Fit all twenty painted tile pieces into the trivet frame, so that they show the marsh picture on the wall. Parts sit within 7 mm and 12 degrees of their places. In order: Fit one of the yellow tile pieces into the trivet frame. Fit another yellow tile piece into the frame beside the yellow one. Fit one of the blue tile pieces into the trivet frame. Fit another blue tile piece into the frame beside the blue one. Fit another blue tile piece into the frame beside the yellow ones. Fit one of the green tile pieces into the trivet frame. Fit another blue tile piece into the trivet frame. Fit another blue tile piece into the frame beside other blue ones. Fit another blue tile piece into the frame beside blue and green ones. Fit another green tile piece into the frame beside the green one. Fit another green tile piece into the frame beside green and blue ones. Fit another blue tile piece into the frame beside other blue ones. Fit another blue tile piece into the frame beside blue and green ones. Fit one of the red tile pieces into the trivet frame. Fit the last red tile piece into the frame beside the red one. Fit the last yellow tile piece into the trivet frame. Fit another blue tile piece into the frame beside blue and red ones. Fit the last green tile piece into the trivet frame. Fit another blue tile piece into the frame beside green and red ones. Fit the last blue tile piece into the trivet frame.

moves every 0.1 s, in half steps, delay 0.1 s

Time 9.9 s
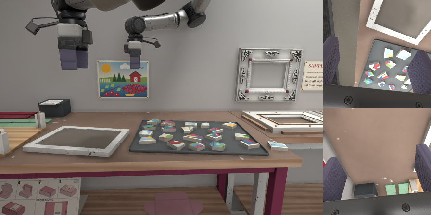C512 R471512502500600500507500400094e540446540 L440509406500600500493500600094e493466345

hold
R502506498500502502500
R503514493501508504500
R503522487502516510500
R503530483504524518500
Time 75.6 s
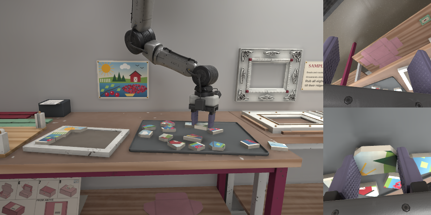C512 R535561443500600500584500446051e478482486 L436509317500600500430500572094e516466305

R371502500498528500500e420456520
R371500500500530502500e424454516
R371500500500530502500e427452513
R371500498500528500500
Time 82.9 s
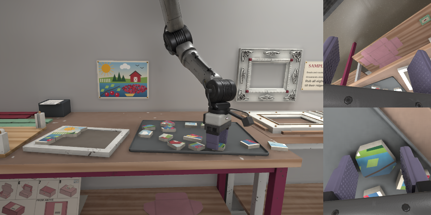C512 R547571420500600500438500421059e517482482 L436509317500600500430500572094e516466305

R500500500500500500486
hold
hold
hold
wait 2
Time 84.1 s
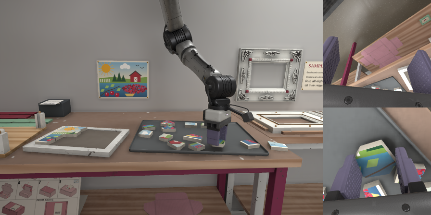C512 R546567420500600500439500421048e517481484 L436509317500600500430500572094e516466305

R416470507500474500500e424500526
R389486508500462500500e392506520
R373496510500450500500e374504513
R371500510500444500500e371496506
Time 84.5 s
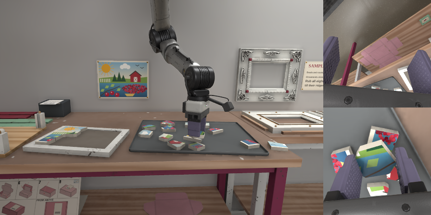C512 R527561422500600500459500409048e501480489 L436509317500600500430500572094e516466305

R371502508500442500500e367486501
R371500508500442500500e371478496
R371500510500442500500e376470495
R371500510500442500500e384462493
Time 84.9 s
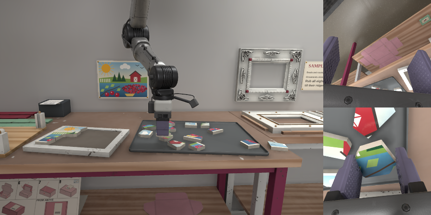C512 R498561423500600500502500400048e473478490 L436509317500600500430500572094e516466305

R371500510500442500500e394456489
R369500510500442500500e401452487
R371500510500442500500e412450487
R373500510500442500500e423450485
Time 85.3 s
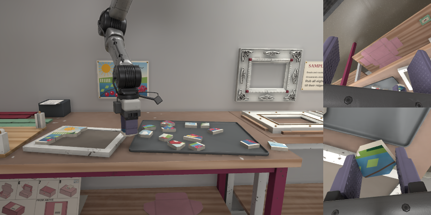C512 R470561425500600500545500410048e449468487 L436509317500600500430500572094e516466305

R371500510500442500500e431450483
R371500510500442500500
R373500510500442500500
R381500508500442500500
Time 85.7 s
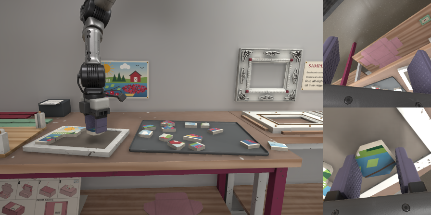C512 R442561427500600500578500438048e434458484 L436509317500600500430500572094e516466305

R397502507500448500500
R418506507500456500500
R446512505500468500500
R470516502500478502500
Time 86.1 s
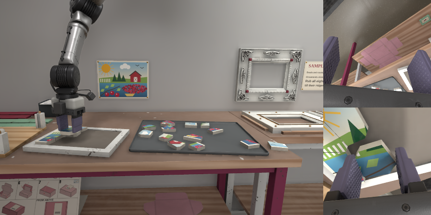C512 R421562429500600500595500470048e426452479 L436509317500600500430500572094e516466305

R490512500
R498504500500498500500
hold
R500500500
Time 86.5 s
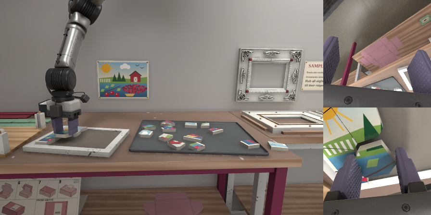C512 R419564429500600500597500476048e426453478 L436509317500600500430500572094e516466305

hold
hold
hold
R502500500
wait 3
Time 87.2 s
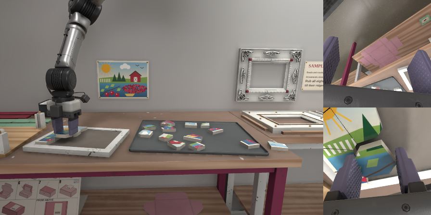C512 R419565429500600500597500476048e426453477 L436509317500600500430500572094e516466305

R498504502
R498508502
R498510500
R496510501500498500500
R496508501
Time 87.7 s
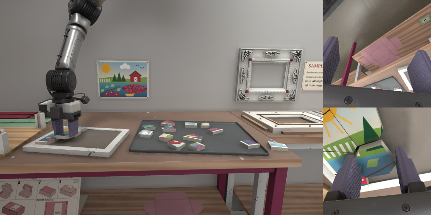C512 R419566429500600500597500476048e426454477 L436509317500600500430500572094e516466305

R496508501
hold
hold
hold
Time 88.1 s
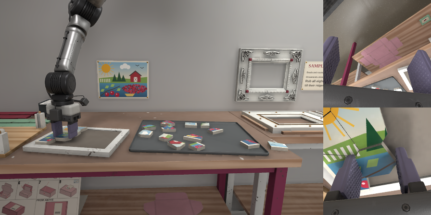C512 R418568429500600500597500477048e426455476 L436509317500600500430500572094e516466305

hold
hold
hold
R498498500
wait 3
R502502498
hold
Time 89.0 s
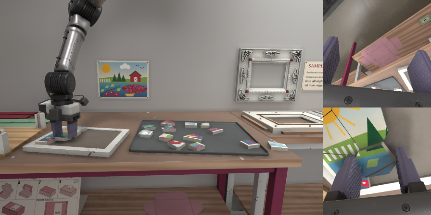C512 R418567429500600500597500477048e426455476 L436509317500600500430500572094e516466305

R502502498500502500500
R500500500
hold
hold
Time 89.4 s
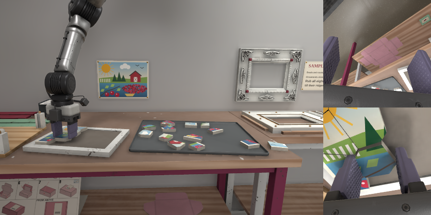C512 R418568429500600500597500476048e426455476 L436509317500600500430500572094e516466305

R500500500500500500505
hold
hold
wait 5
R504486501
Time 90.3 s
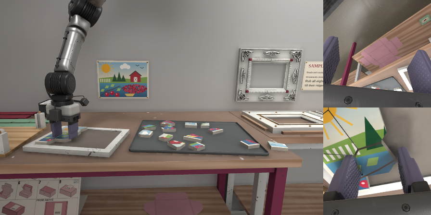C512 R418568429500600500597500476053e426455476 L436509317500600500430500572094e516466305

R515472503500498500511
R539474510500496500500
R566482515500492500500
R594492520500484500500
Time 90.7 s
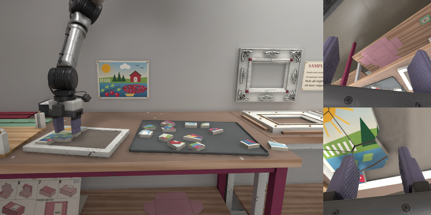C512 R422563430500600500597500478059e426452479 L436509317500600500430500572094e516466305

R609498523500476500500
R617500525500470500500
R622500526500466500500
R622500526500464500500e525518511
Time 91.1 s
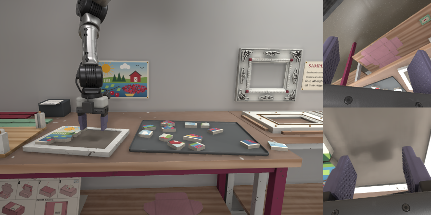C512 R444562435500600500600500494064e431453485 L436509317500600500430500572094e516466305

R622500526500464498500
R619500525500464498500
R622502526500464500500
R624500526500464500500
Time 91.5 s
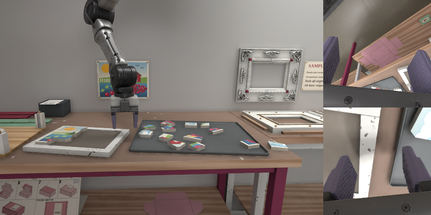C512 R471562441500600500598500522064e437458487 L436509317500600500430500572094e516466305

R622500526500466500500
R620500527500466500500
R622500526502464500500e554544495
R621500524502464500500e555544491
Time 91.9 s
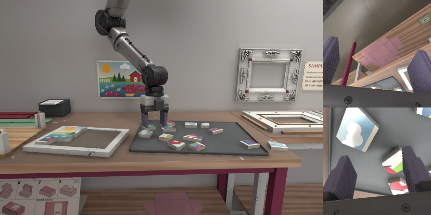C512 R498562447500600500588500547064e449466489 L436509317500600500430500572094e516466305

R619500525500464500500e564544491
R620500527500464500500e570542492
R622500526500464500500e573540489
R619500525500466500500e577536486
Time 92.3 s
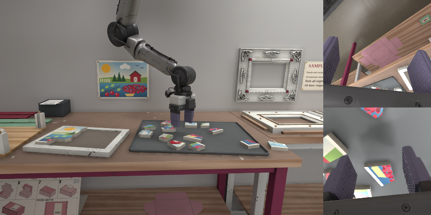C512 R524562452500600500572500569064e462476487 L436509317500600500430500572094e516466305

R613500524500466500500e576532484
R596506521502468500500e566528482
R575514515502472498500
R545520509500482498500
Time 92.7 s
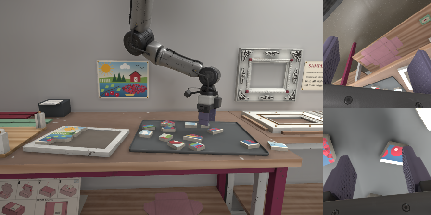C512 R549563458500600500552500586064e479483484 L436509317500600500430500572094e516466305

R522524506500490500500
R507516503500494500500
hold
hold
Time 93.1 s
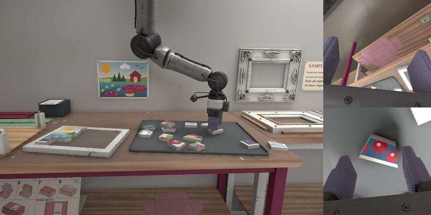C512 R555567459500600500543500590064e485486481 L436509317500600500430500572094e516466305

R498506502
R498512502
R498514500
R500512500
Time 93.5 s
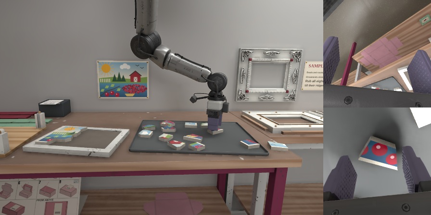C512 R555568460500600500543500590064e485486481 L436509317500600500430500572094e516466305

R500512500
R498512500
hold
R500502500
